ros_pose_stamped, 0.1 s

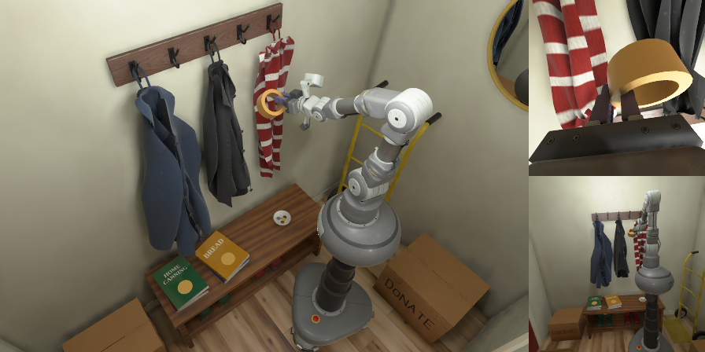R 384 -284 991, 75 -59 -30, 62 79 -2, 17. Camera 305 847 1839, 7 -65 -76, -99 -14 2
pose: {position: {x: 0.3839, y: -0.2837, z: 0.9911}, orientation: {x: 0.259, y: 0.764, z: -0.200, w: 0.557}}
gripper: {position: 0.0173}

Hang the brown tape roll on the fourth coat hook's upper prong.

pose: {position: {x: 0.3787, y: -0.2844, z: 1.0681}, orientation: {x: 0.256, y: 0.716, z: -0.224, w: 0.610}}
gripper: {position: 0.0000}
